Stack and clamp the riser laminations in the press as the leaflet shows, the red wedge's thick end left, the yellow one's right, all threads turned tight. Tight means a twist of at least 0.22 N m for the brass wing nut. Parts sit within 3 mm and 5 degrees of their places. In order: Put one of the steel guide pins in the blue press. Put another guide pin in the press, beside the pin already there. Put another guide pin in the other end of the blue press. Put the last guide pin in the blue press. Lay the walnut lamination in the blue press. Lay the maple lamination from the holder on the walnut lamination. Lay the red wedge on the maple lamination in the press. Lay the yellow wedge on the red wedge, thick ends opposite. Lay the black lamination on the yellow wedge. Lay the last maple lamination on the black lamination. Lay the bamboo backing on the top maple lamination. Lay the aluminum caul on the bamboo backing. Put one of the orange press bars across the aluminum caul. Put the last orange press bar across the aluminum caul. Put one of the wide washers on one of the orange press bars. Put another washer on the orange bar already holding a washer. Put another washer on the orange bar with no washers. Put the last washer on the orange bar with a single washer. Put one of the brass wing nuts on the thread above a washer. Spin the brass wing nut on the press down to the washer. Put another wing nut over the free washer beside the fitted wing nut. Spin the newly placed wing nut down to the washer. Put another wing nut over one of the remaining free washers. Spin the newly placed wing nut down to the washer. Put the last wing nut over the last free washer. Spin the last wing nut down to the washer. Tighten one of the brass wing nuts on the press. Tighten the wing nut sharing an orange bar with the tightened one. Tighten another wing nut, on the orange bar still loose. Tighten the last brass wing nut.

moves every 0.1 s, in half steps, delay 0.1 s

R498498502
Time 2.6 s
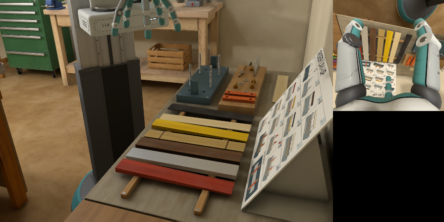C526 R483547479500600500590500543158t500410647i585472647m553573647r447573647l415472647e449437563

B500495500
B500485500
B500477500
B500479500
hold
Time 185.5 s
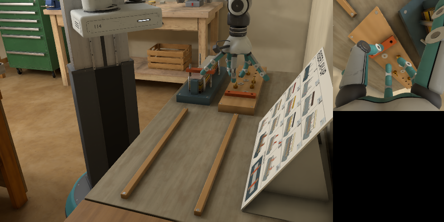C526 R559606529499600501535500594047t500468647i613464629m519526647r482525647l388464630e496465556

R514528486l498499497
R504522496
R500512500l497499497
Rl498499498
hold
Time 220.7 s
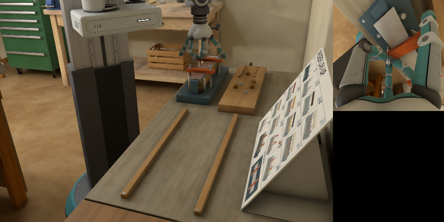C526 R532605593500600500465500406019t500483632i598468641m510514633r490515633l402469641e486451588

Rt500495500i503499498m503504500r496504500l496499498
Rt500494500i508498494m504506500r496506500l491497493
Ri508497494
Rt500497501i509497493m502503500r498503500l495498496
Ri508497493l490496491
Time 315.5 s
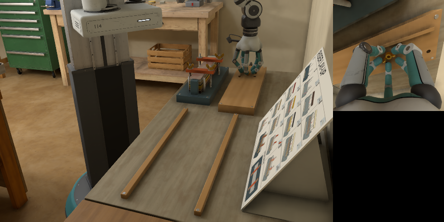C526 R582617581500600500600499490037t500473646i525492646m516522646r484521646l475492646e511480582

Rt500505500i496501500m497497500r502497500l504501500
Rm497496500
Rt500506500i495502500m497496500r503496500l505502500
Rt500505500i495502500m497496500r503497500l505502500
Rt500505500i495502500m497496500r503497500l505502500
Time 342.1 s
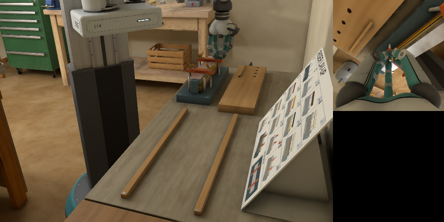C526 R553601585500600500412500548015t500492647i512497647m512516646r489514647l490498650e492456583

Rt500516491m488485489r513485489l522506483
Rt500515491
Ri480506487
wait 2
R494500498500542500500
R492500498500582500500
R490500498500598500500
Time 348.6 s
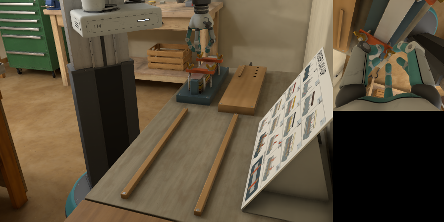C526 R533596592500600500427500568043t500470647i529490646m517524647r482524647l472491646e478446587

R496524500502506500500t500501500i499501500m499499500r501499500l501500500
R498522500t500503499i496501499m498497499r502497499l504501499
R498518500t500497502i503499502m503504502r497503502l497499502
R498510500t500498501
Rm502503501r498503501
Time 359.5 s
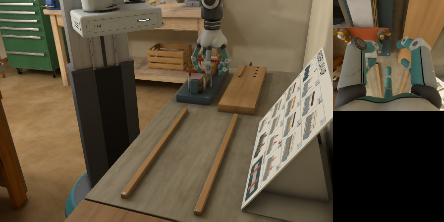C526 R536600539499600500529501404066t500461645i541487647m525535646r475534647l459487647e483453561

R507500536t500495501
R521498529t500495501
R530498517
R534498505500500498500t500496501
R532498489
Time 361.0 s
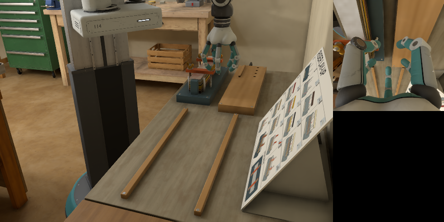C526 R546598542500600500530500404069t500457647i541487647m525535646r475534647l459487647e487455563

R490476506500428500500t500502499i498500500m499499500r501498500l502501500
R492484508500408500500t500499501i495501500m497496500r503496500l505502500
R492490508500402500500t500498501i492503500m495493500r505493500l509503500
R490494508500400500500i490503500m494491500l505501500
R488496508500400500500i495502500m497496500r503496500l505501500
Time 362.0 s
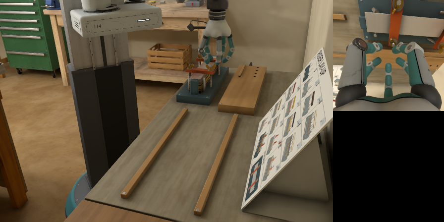C526 R542593546500600500591500542037t500467644i522493643m514519642r486519643l478493643e482451566

R490498508500400500500t500499503
R490498508500400500500i505499502m503504502
R490498508500398500500t500504501
R490500508500398500500t500507497i490504496m494491496r506491496l510503496
R490500508500402500500t500502500i501500500m500500501r500501500l499499500
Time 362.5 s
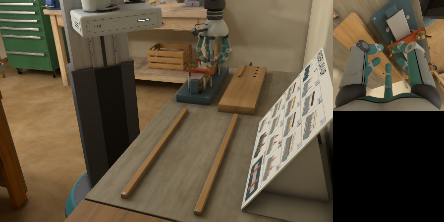C526 R540593548499600500508500600043t500469646i528491646m517524646r483523646l472491646e481450567

R490500508500414500500
R492500506500428500500i505498502m503505502r497505502l495498502
R494504504500452500500
R496506502500474500500
R496504502
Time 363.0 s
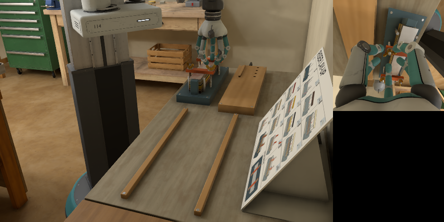C526 R539595549499600500453500588045t500469647i529491647m518525647r482525647l471490647e481450567

hold
hold
hold
hold
R498500500500510498500t500501500m500499500r500499500
R496502500500522498500t500504498i494502498m497495498r503495498l506502498
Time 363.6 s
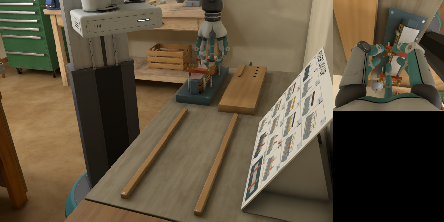C526 R539595549499600500453500588045t500469647i529491647m518525647r482525647l471490647e481450567

R494504500502534500500t500502500i499500500m499499500r501499500l501501500
R494508500502542500500t500502499i497501499m498497499r502497499l503501499
R496516500500532498500t500506498i491503497m495493497r505493497l508503497
R498522502500516498500t500499500i501500500m501500500r499501500l499500500
R498520502t500504499i495502498m497495498r503496498l506502498
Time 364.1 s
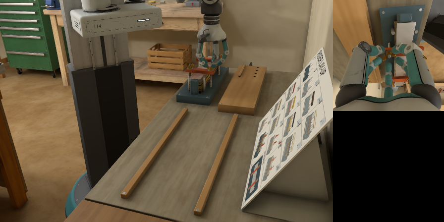C526 R538598549501600501480500598033t500474645i523493645m514520645r486519645l477493645e482451566

R498516500t500497502i503499502m502503502r498503502l497499502
R498508500t500502502i499500502m499499502r501499502l501500502
Rt500502501i499500502l501500502
Rt500504500i497501501m498497501r502497501l503501501
Rt500506500i495502500m497496500r503496500l505501500
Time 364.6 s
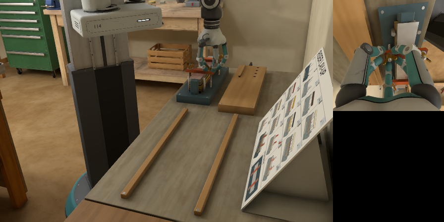C526 R538601549501600501481499598033t500475647i523493647m514519647r486520647l477493647e485453565

Ri495502500m496495500r503496500l505502500
Rt500505500i495502500m496495500r503495500l505502500
Rt500505500i495502500m496495500r503495500l505502500
Rt500505500i494502500m499499500r503495500l506502500
Rt500505500i494502499m499500499r501499499l506502499
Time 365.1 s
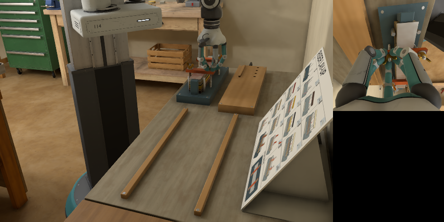C526 R538601549501600501481499598020t500483647i516495647m511515648r489515648l483494647e485453566

Rt500505500i494502500l507503499
Rt500505500i494502500l507503499
Rt500505499i499500499m499499499l506503499
Rt500506499l507503499
Rt500506499l502501498
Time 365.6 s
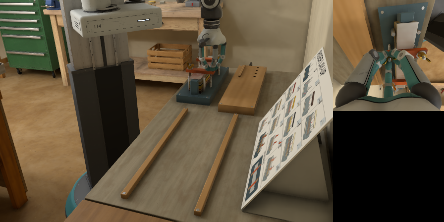C526 R538601549501600501481499598017t500489647i513497647m511516647r489516647l488496649e485453565

Rt500506499
Rt500505496i491502496m495493496r505493496l511504494
Rt500510492i484505491m490487491r509487491l518506489
Rt500514490i479506487m487482487r513482487l524508485
R496498502
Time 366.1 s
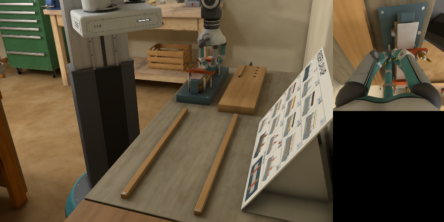C526 R538601549501600501481499598013t500491646i511497646m511514646r489514646l490497648e485453565

Rr512484489
hold
Rr513485489
R496496502500508500500
R494496502500544502500
R492498502500584502500m487485489l523507484
R492498502500602500500i482508488m486486489l524506484
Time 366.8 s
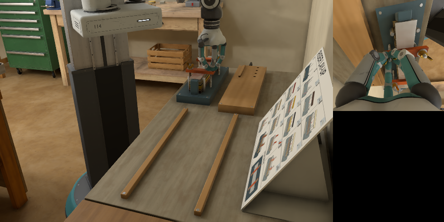C526 R538601549500600500495500600013t500491646i510496646m511513646r490514646l489497648e485453566

R492496504500606500500m484487489r511484489
R492496506500606500500
R494498506502606500500m483488489r510483489l523506484
R494498506502606500500i481506487
R496498506500608500500m483489489l524505484
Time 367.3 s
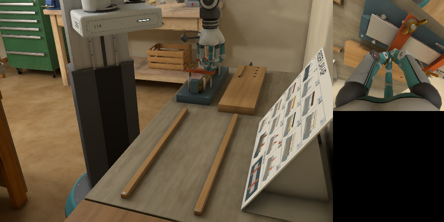C526 R537601549501600500586499552012t500492646i511497646m512512646r490515646l490497648e484452566

R496498506500606500500
R498498506502598500500l524504484
R498498504502562500500m482489489
R498496502500522500500
hold
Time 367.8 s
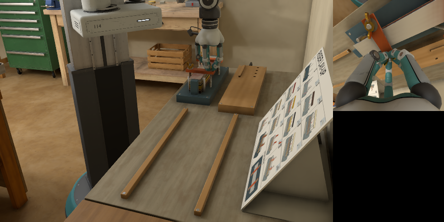C526 R537601551500600500597500477013t500492646i510497646m512513646r490515646l490497648e485452566

hold
Rl525504484
Rm482489488
R498496502
Rl525504483
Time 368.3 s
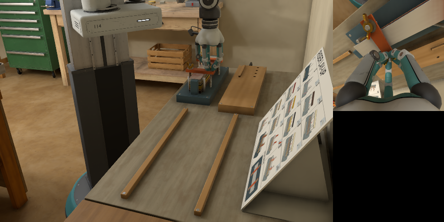C526 R537601551500600500597500477013t500492646i510497646m511513647r489514646l490497648e485452566

Rr512485489
hold
hold
R498496504500540500500m482489489
R498496504500578500500
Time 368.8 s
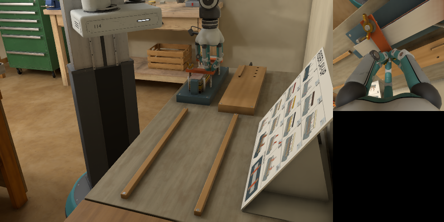C526 R537601551500600500596500473013t500492646i510497646m511513647r489514646l490497648e485452567

R500496504500590500500
R500496504500586500500m482488488r513483488l523507484
R498496504500554498500r513484488
R498496502500520498500l523506484
Rm481489488r512485489
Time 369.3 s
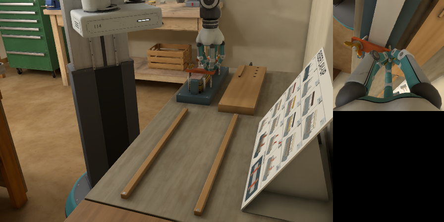C526 R537601552500600500560500420013t500492646i511497646m511514647r490514647l490498648e485452567

hold
R498496500500506500500r513484488l524505484
R498496502502538500500
R500496502502572500500
R500496502500588500500r512485489
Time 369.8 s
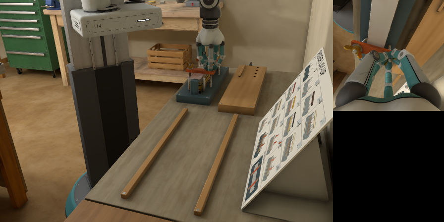C526 R537601552500600500549500413013t500492646i510497646m511514647r490515647l490497648e485452567

R500496502500586500500l524504484
R500496500500554500500r511484489
R498496500500520500500r510483489
Rr511482488
Rm481488488l523507485
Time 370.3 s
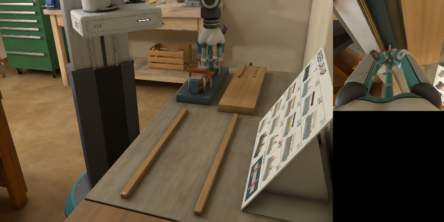C526 R538601552500600500494500400013t500492646i510496646m511514647r491515646l490497648e485453567

R498496500500506500500
R498496500500538500500m481489488r510483489l524505484
R500496500500574500500
R500496500500590500500
R500496498500586500500r510482489
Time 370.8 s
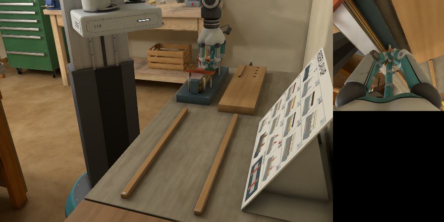C526 R538601552500600501467501406013t500492646i510496646m511514647r491515647l490497648e485453567

R498496500500554500500
Rr510482488
Rr509482489
hold
R496496500500508500500l524505483
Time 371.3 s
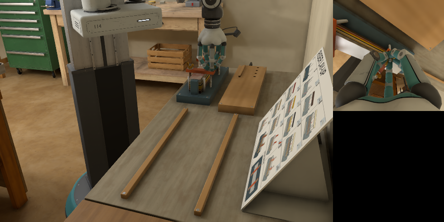C526 R539601551500600501432500427013t500492646i510496646m511514647r491515647l490497648e486453567

R496496500500540500500
R498496498500574500500r509481488
R498496496500590500500m483488488l523506484
R498496496500588500500i486511490m482488488r504480489l524505484
R498496498500556500500t501513492i484510488m483488488
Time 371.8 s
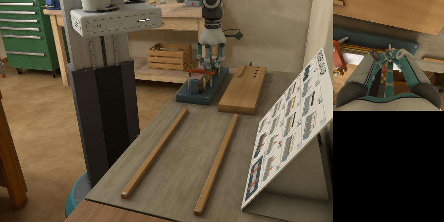C526 R539601551500600501404500472013t500492646i508493645m510515647r493516646l490498648e486453566

Ri485510489
Rm484488489r504480489l523506484
hold
R496496500498506500500
R496496500500530500500t501513492m485488489r503479490
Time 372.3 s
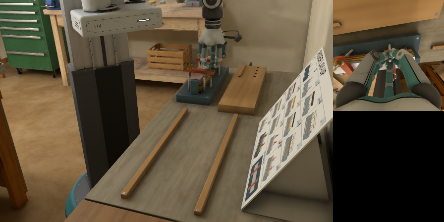C526 R539601551500600501401500488013t500492646i508493645m509515647r492516647l490498648e486453566

R496496498500550500500
R496496498500538500500
Rt501513491r502478489
hold
Rt501513491i486511489m485488489r500477488l524506483
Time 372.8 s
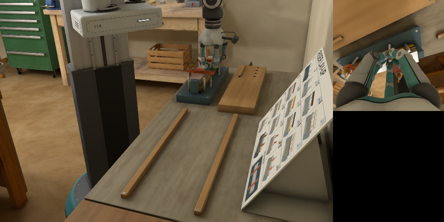C526 R539601550500600501401500513013t500492646i507492645m510515647r493516647l489498648e486453566

Rt501510494i489507492m489490493r504484492l519505488
Rt500504499i496503498m496497498r500494498l507502497
Rt500499500i501500500m500501500r500501500l499500500
Rr499500500
Ri501501499m500501499r499500499l499500499
Rt500500499m500501499r499500499
Rt500497499i504501500m501503500r497502500l498499499
Rt500491500i510501501m504505500r494504500l493497499
Rt500487500i514501501m506507500r490507500l489495498
Rt500486501i517500501m507508500r490508500l488495499
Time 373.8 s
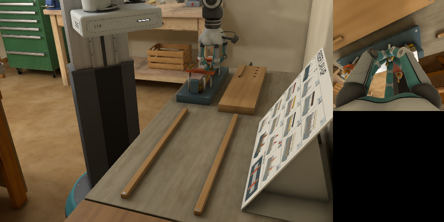C526 R539601550500600501401500514025t500485646i513489645m513519647r489520647l484496647e486453566

Rt500489500i518500501m506508500l490496500
Rt500493500i515501500m504505500r497503500
Rt500497500i506502500m502502500r499500500
R498498502i499502500m500499500r501498500
Ri496501501m499498500
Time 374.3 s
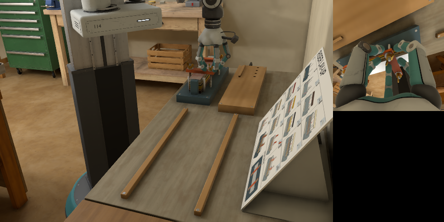C526 R539601550500600501401500514047t500471646i532490646m519527646r481527647l473491647e486453566

Rm498497500r502498500
R498496500i497500500r501498500
R498482500
R498468500500494498500m499499500
R494466502500464500500
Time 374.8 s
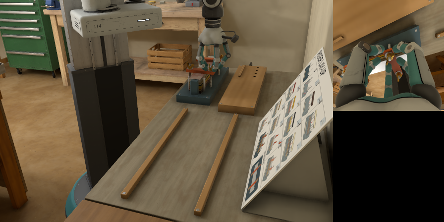C526 R539599550500600501401500513043t500471646i528491647m517524646r483524647l472491647e483451567

R494470502500430500500t500498500i502499500m501501500r499501500l498499500
R496478500500408500500
R496486500498400500500
R494492500500396500500
R494494500500394500500
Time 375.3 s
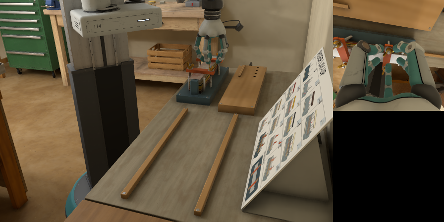C526 R539593550500600500413500451045t500469646i529491647m518525646r482525647l471491647e480449568

R496496500500394498500
R496496502500394498500
R496498500500396500500
R494498500500396500500
R494498500500394500500
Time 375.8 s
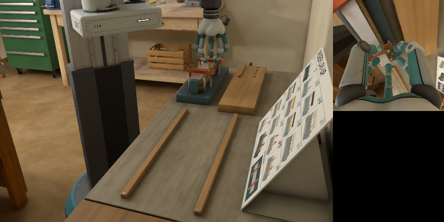C526 R538593550500600500504500400045t500469646i530490647m518525646r482525647l470490647e479448568

R496498500500394500500
R496500502500394500500
R494500502500396498500
R494498500500396498500
R494498500498396500500
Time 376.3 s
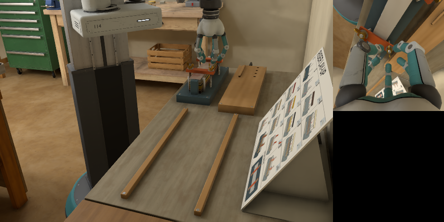C526 R537593550500600501581500441045t500469646i530490647m518525646r482525647l470490647e479448568

R494500502498406500500
R496502502500420500500
R496506500500446500500
R496508500500472500500
R498504500500488500500
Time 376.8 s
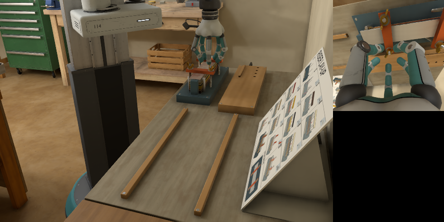C526 R537594550500600500599500516045t500469646i530490647m518525646r482525647l470490647e479448568

hold
hold
R496498502
hold
hold
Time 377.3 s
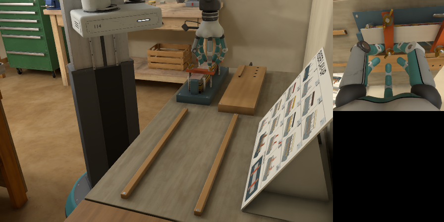C526 R537594550500600500598500521045t500469646i530490647m518525646r482525647l470490647e480449568

R498498500
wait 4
R496500500
hold
hold
hold
R498504502500494500500t500503500i497501500m498498500r502498500l503501500
R500510502500488500500t500502500i496501499m498497499r503497499l505501499
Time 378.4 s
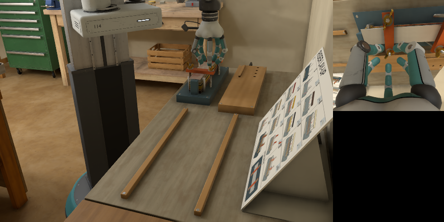C526 R536595550500600500598500521045t500469646i530490647m518525646r482525647l470490647e480449567

R500518500498486500500t500507498i490503496m494492496r506492496l511503496
R498524500498488500500t500501500i499500500m499499500r501499500l501500500
R498524500t500503499i496501499m497497499r503496499l505502498
R498518500t500498501i503499502m502503502r498503502l496499502
R498508500t500499501
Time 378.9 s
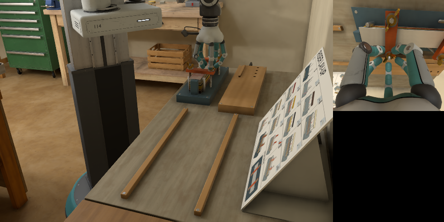C526 R537600550500600500595500530035t500473646i524492645m515521645r485520645l477492645e484452567

hold
hold
Rt500503500i498501500m499498500r502498500l503501500
Rt500505500i496501500m498497500r502496500l505502500
Rt500505500
Rt500505500i496501500m498497500r502496500l505502500
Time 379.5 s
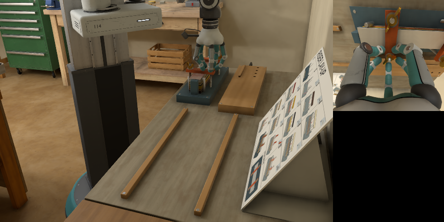C526 R537601550500600500595500530033t500476647i523492646m515521646r486520646l477492647e485452566

Rt500505500i496502500m498497500r503496500l505502500
Rt500505500i496502500m498497500l505502500
Rt500505500i496502500m497497500r503496500l505502500
Rt500505500i495501500m497496500r503496500l506502500
Rt500505500i495501500r501500500l506502500
